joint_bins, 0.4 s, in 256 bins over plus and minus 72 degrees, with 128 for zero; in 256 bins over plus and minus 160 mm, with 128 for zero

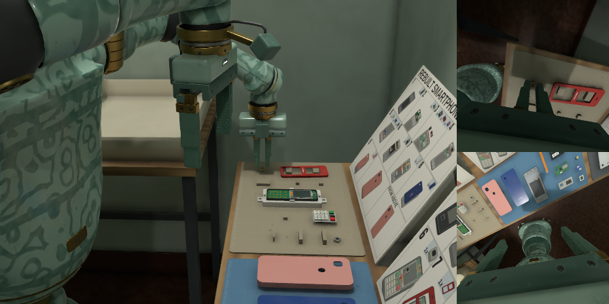R joints 129 23 -94 102 -100 111 -137, 432 -57 309, 0 0 -100, 0 -100 0, 110. L joints 93 94 -106 110 105 -80 143, 352 505 28, 0 0 -100, 97 23 -1, 13. Torso joints 264. Base. Camera 674 -682 575, -30 87 -39, 95 32 -2

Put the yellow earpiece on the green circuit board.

128 128 128 128 128 128 128 255 127 127 127 127 126 131 127 30 128 128 128 128
